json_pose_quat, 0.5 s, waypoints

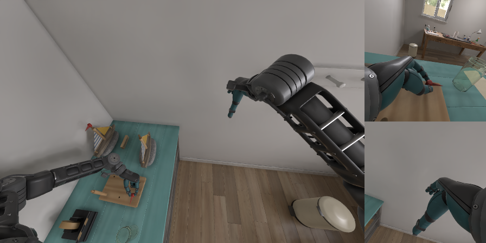R 608 -22 531, 9 12 -99, 98 15 10, 96, tips 15 -12 123, 21 106 124, 4 106 125, -13 107 122. L 210 320 54, -65 -33 -69, -45 89 -1, 3, tips 20 -31 126, 22 -59 126, 6 -40 63, -10 -38 59. Base. Camera 229 27 855, 56 22 -80, 37 -93 0
{"right": {"position": [0.608, -0.022, 0.531], "rotation": [0.007, -0.649, -0.757, -0.074], "gripper": 0.096, "thumb": [0.015, -0.012, 0.123], "index": [0.021, 0.106, 0.124], "middle": [0.004, 0.106, 0.125], "ring": [-0.013, 0.107, 0.122]}, "left": {"position": [0.210, 0.320, 0.054], "rotation": [0.384, 0.211, -0.894, 0.094], "gripper": 0.003, "thumb": [0.020, -0.031, 0.126], "index": [0.022, -0.059, 0.126], "middle": [0.006, -0.040, 0.063], "ring": [-0.010, -0.038, 0.059]}, "base": [0.000, 0.000, 0.000]}

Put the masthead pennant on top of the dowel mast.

{"left": {"position": [0.210, 0.320, 0.073], "rotation": [0.381, 0.213, -0.895, 0.090], "gripper": 0.000, "thumb": [0.022, -0.041, 0.122], "index": [0.021, -0.050, 0.122]}}
